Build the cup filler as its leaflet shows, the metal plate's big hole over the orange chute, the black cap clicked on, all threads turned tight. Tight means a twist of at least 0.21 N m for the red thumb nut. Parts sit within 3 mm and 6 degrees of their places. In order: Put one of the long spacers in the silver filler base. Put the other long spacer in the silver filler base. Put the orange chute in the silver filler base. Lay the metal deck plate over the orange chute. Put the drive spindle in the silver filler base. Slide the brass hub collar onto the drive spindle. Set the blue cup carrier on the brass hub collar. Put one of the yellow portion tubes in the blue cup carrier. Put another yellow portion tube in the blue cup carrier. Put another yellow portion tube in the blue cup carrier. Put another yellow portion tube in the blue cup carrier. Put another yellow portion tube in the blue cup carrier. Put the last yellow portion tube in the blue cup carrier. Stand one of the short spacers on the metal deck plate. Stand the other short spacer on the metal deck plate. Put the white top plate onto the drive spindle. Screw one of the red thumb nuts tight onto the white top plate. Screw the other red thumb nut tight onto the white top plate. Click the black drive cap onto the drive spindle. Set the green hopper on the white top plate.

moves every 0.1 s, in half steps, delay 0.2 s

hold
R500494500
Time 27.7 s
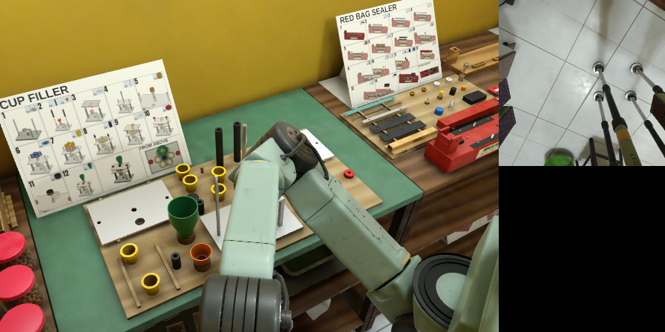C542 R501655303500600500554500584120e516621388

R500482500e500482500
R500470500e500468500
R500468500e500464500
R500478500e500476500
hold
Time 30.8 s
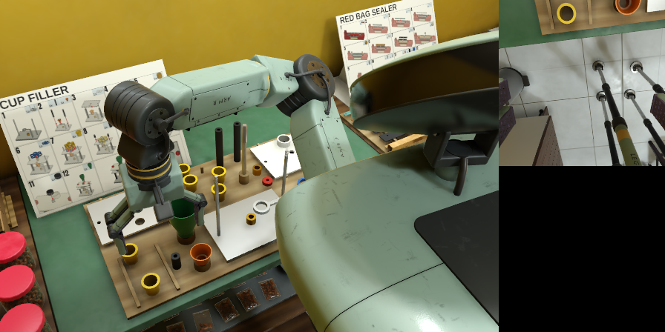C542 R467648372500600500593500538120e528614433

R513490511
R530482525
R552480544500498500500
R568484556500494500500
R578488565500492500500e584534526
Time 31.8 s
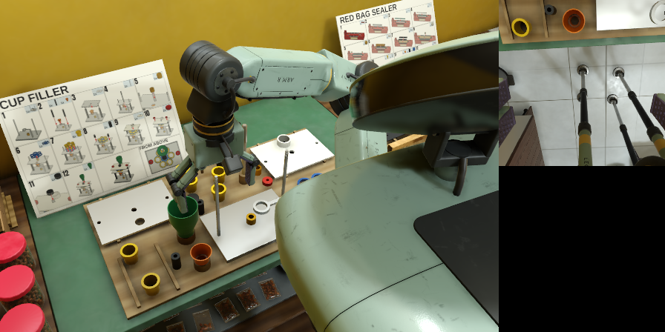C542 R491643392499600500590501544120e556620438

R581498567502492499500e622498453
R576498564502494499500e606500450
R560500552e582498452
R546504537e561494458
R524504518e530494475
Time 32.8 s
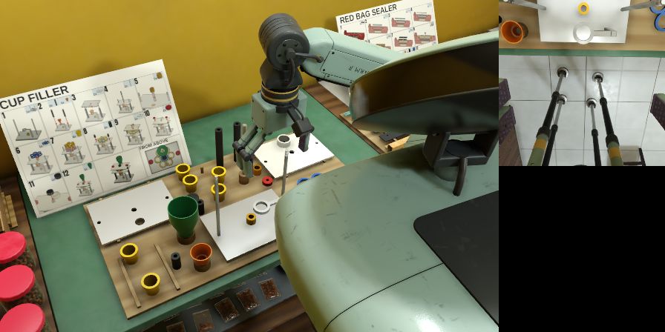C542 R515643413500600500587500550120e597620423

R472498564500498500460
R464508579500500500460e467506524
R459516590e465502522
R459520597e469484509
R459522599502500501460e467484509
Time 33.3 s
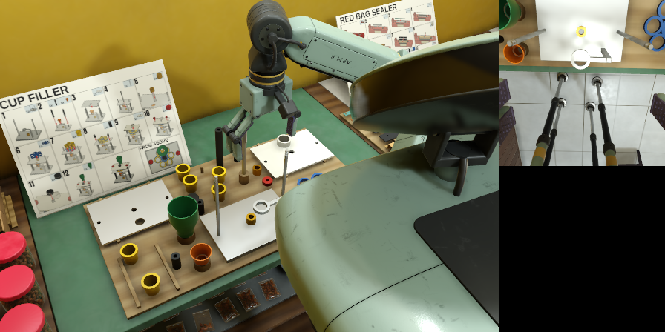C542 R509643427500600499586501550120e592621427

R459522597504500501460e460498520
R457524597504502501460e452510528
R457528599502502501460e448512529
R459528597502500501460
R458530595502500501463
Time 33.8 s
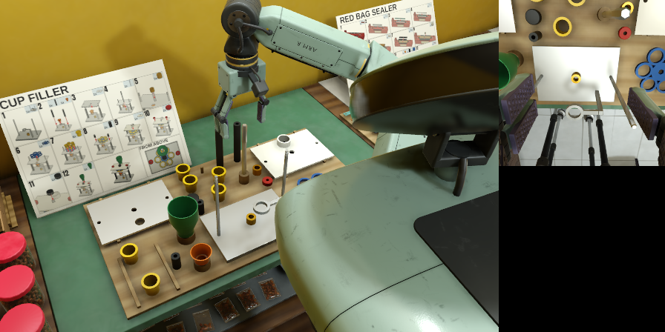C542 R498649452500600499587500550082e581620432

R457536593
R459542590
R464548585
R467554576
R476554555
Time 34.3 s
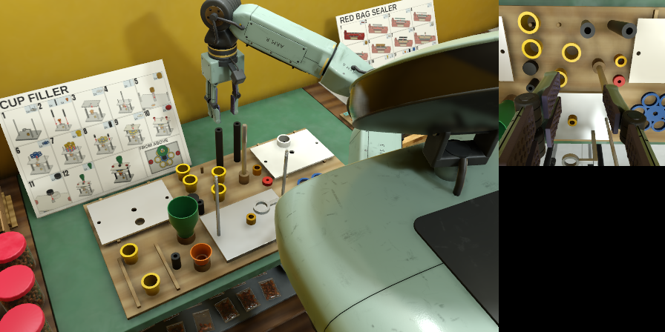C542 R487658476500600499587500550040e566625439

R485548529
R495530512
hold
hold
hold
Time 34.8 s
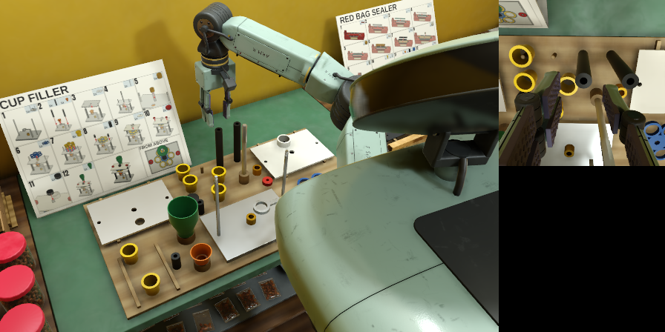C542 R483669486500600499587500550040e558631442

R500512500
R502526499
R502536499
R500538500
R500542500
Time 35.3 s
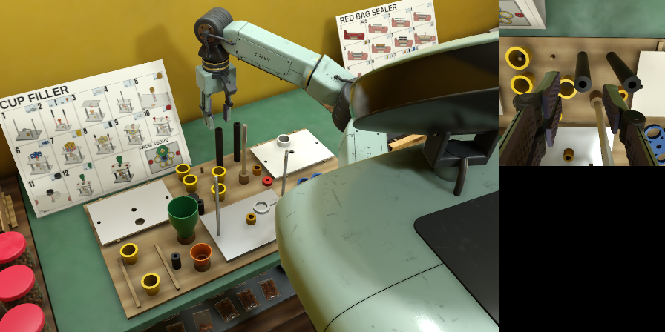C542 R483673486500600500587500550040e559632442

R501546502
R502544501
R500538500
R499526498
R499514498
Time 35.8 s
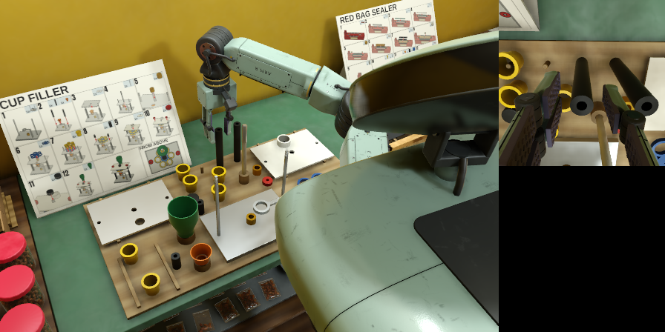C542 R484684486500600500587500550040e562638443

hold
hold
R501500502500500500460
hold
hold
hold
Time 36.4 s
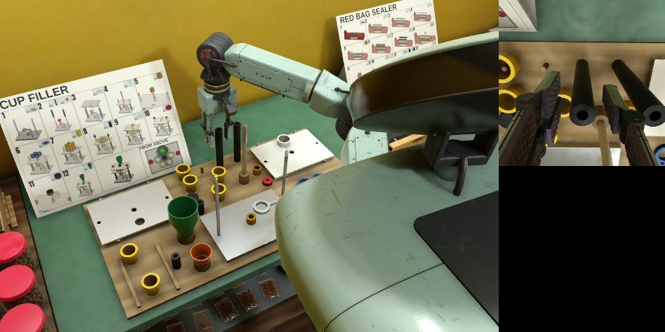C542 R484686486500600500587500550040e562639444

hold
hold
hold
hold
hold
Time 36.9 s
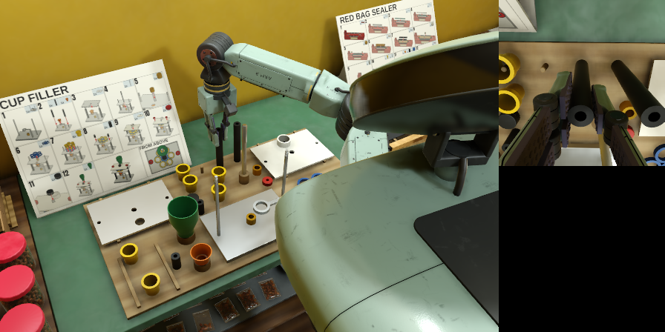C542 R484686486500600500587500550018e562639444

hold
R499476498
R499452498
R500424492
R501412481
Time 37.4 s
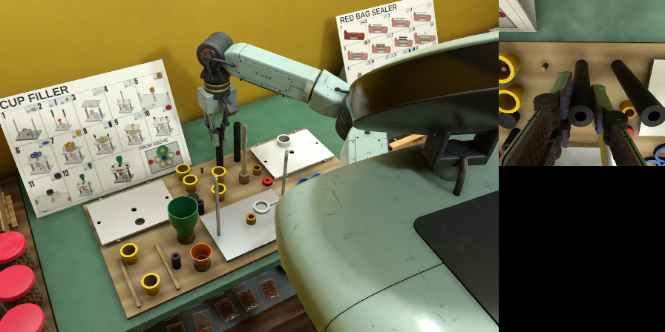C542 R484685486500600500587500550017e562639444

R501404460
R501410437
R501418423
R502424412
R503432408
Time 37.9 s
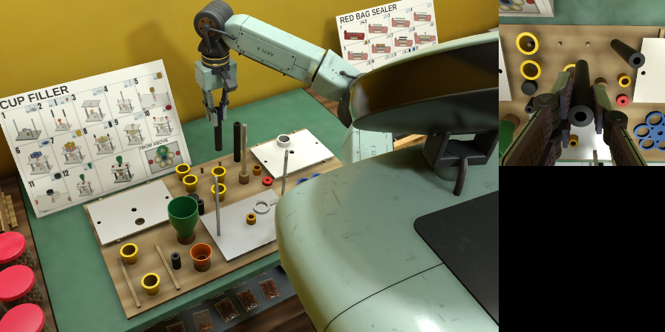C542 R484663478500600500587500550017e562628441

R504436403
R505440399
R503444399
R503446398e508458475
R503450399
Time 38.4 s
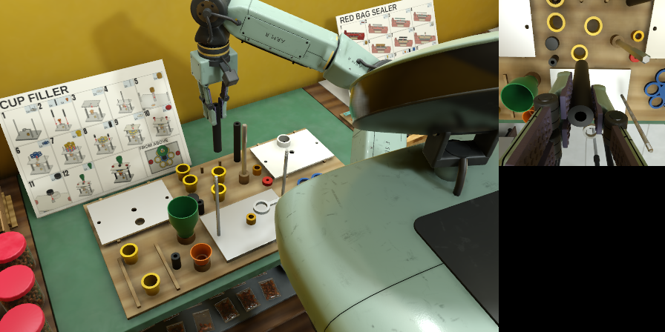C542 R485645454500600501587500550017e567617435

R503454399
R502464404
R502484425
R501502452
R500508477
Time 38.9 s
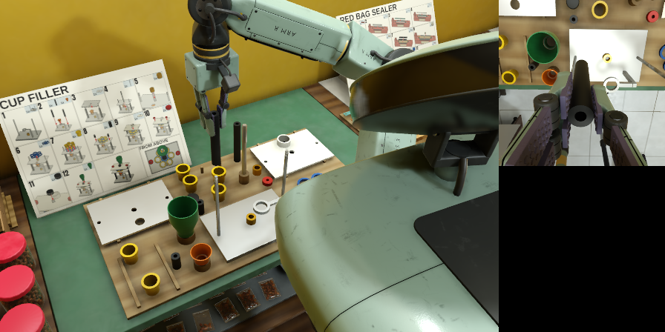C542 R486633428500600501587500550017e569608429

hold
hold
hold
R500502500
R499504498
R499508498
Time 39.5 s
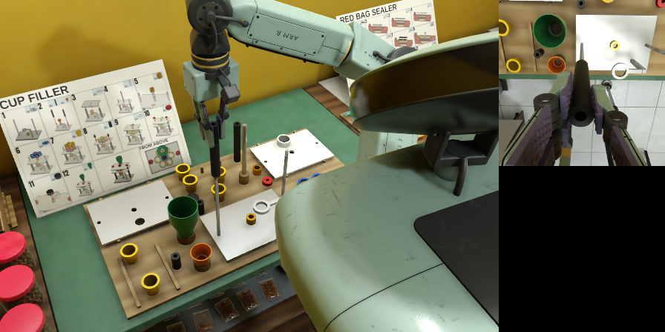C542 R486633421500600500587500550017e569607429

R500512500
R500514500
R500512500
hold
R500502500
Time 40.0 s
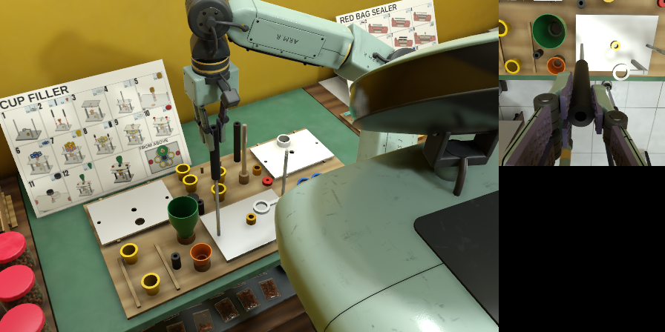C542 R486635421500600500587500550017e570608429

hold
hold
R500518500e506502500
R500540500e511510503
R502564499
R500592500
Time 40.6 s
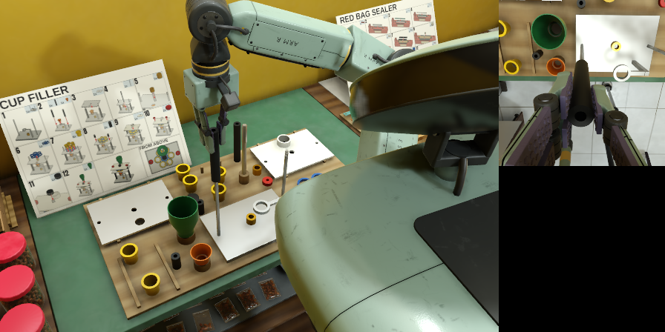C542 R486638421500600500587500550017e570609429

R501596502
R502584499
R501586498
R499590498e510530512
R499588498
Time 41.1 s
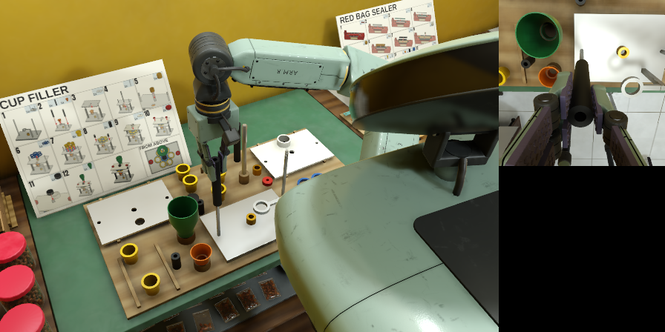C542 R486657421500600500587500550017e573617433

R501582498
R499568498
R499552498
R499526498
hold
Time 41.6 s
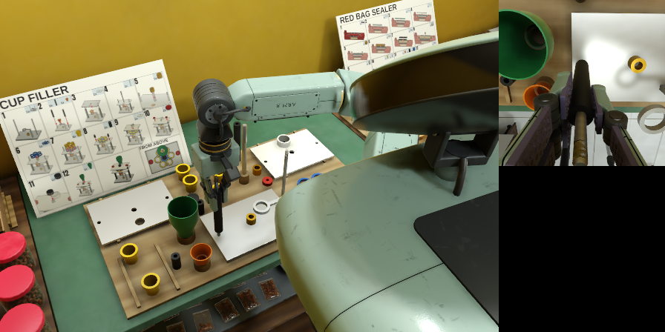C542 R486679421500600500587500550017e575625437

hold
R499500498500500500515
hold
hold
R500498500
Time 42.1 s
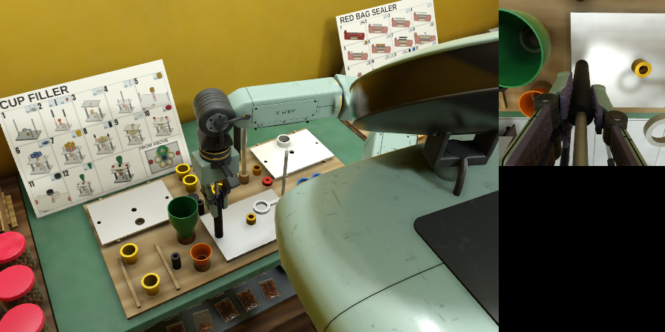C542 R486683421500600500587500550018e575627437

hold
hold
R500496500
R500478500
R500458500
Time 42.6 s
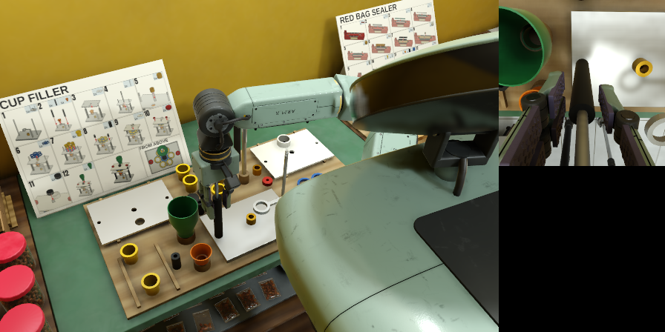C542 R486683421500600500587500550032e575627437

R501434502
R501416502
R500402500
R501396502e488452480
R502402516
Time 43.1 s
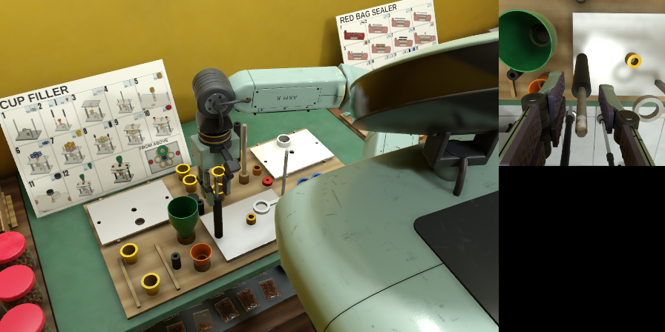C542 R486670421499600500587501550032e575622435

R506416536499500498508
R509446568
R512474594
R516500608
R516514608
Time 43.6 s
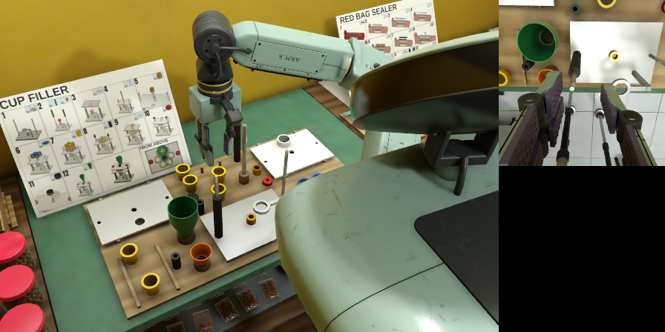C542 R487648426500600500587500550036e573614432

R515526606e499522511
R513532606
R516536608
R515538606
R515540604
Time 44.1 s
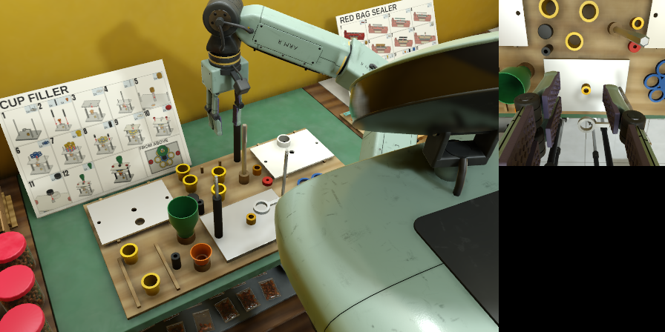C542 R491651456500600499587501550040e573620435

R514544602
R513548598
R513550590
R509548570
R506544544
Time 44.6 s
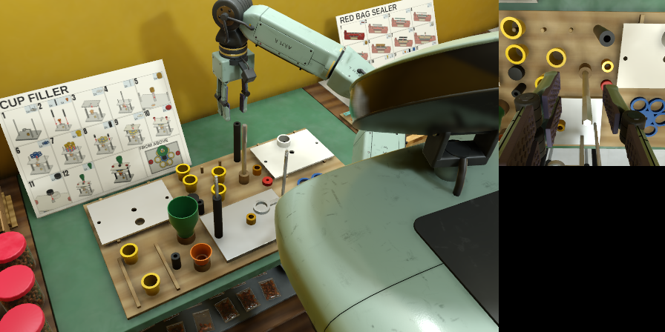C542 R494661482500600499587501550040e568628439

R504528522
hold
hold
hold
R499514502
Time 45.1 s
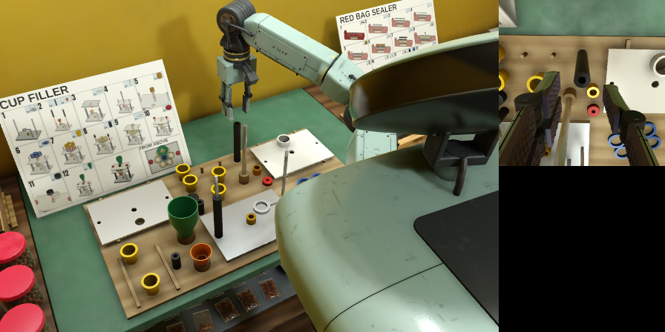C542 R496669493500600499587500550040e566632441

R499526502
R501536502
R502538499
R500542500
R500544500
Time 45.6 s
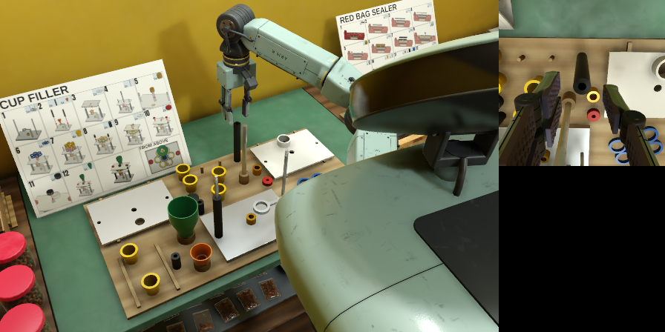C542 R495673493500600500587500550040e566634442

R500544500
R500540500
R500526500
R499512498
hold
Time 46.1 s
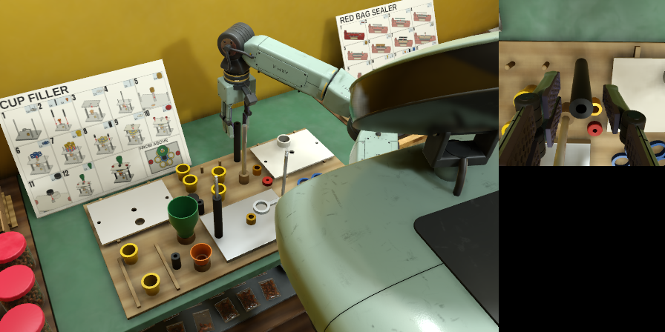C542 R496684493500600500587500550040e569640443

R500500500
R501500502500500500460
hold
hold
hold
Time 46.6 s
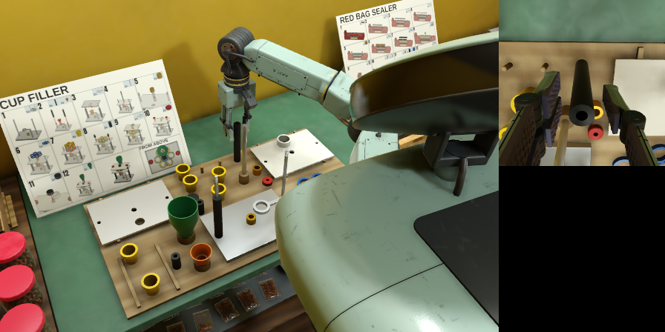C542 R496686493500600500587500550040e569641443

hold
hold
hold
hold
hold
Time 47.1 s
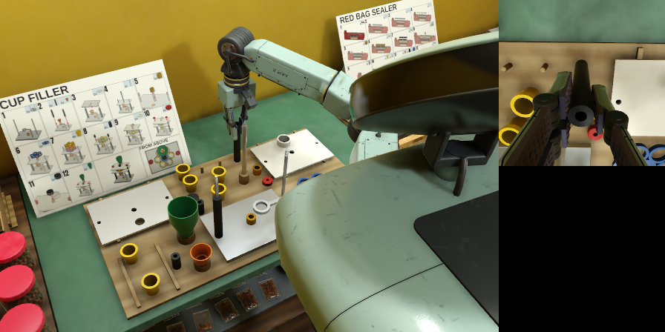C542 R496686493500600500587500550018e569641443

hold
R500478500
R500456500
R499430498
R501416498
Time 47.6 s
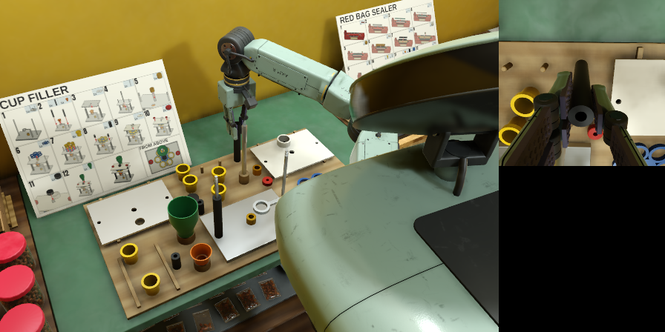C542 R496685493500600500587500550018e569640443

R503400495
R505396488
R510390483
R514394475
R519402464
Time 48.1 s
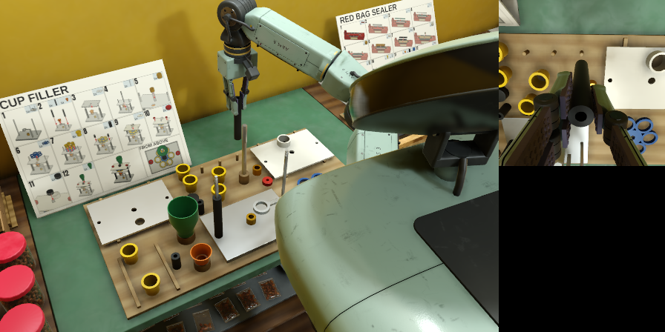C542 R496665492500600500587500550018e565629440

R528408451
R536422436
R544438426e554460464
R549460416e570468460
R553474406e579480457
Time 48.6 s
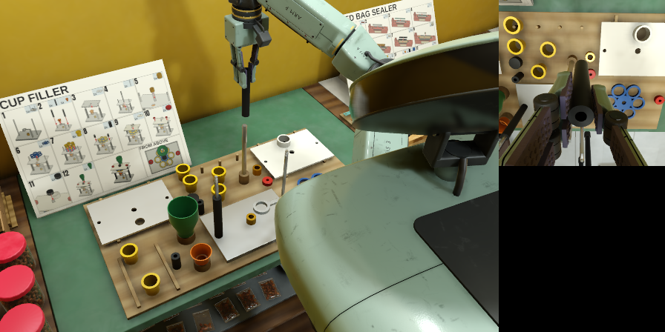C542 R502637481500600501587500550018e569616434

R554488404
R555496406
R554502410
R549504414
R536510436
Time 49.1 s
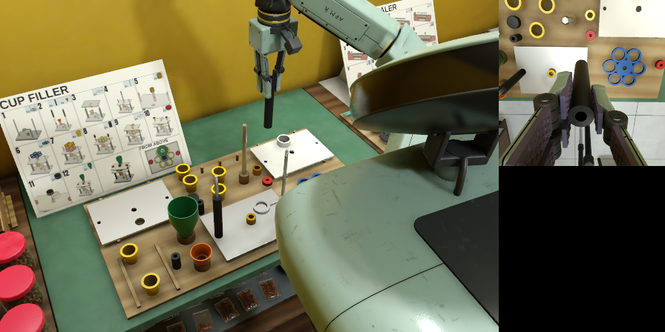C542 R516631458500600501587499550018e588612424

R524514458e535506478
R513512480
hold
hold
R500500500
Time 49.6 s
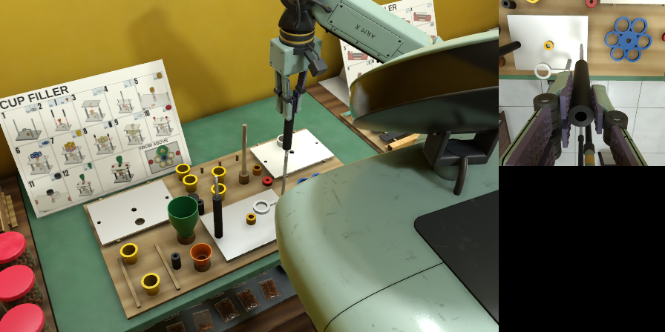C542 R524633443500600500587500550018e600614417

hold
R500502500
R500506500
R500510500
R500512500
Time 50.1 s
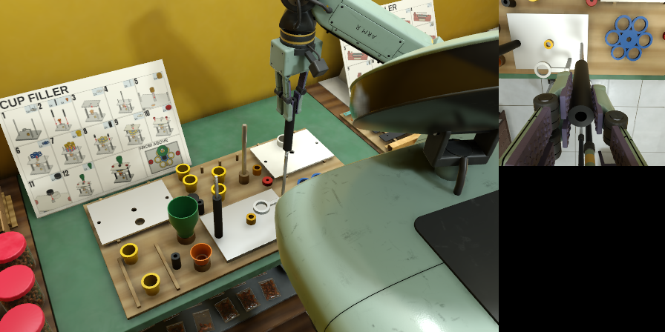C542 R524633443500600500587500550018e600614417

R500512500
R500512500
R500508500
hold
hold
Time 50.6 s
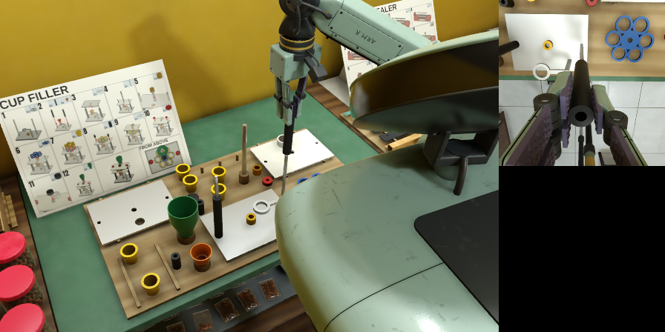C542 R524636443500600500587500550018e601615418

R500518500
R500540500
R500564500
R501588504
R501594504e524544504
